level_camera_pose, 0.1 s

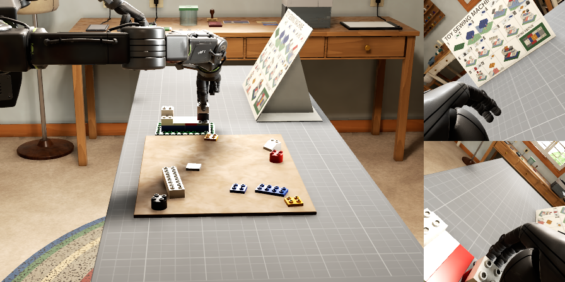R -22 491 1740, 0 100 0, -4 0 100, 26, tips 13 17 105, 21 56 105, 5 55 106, -8 36 47, -19 35 42. L -232 363 2011, 0 100 0, -95 0 -31, 44, tips 13 -11 104, 20 -67 105, 5 -67 105, -9 -34 55, -18 -32 50. Base. Camera 565, 0 32 95, 100 0 0
R495623685500600500496500600026t500500500i500500500m500500500r500500500l500500500 L442591753500600500405500469044t500500500i500500500m500500500r500500500l500500500 B500500500

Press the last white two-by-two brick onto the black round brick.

R494623685500600500496500600011t502528491i497487496m499486495 Ll500500499
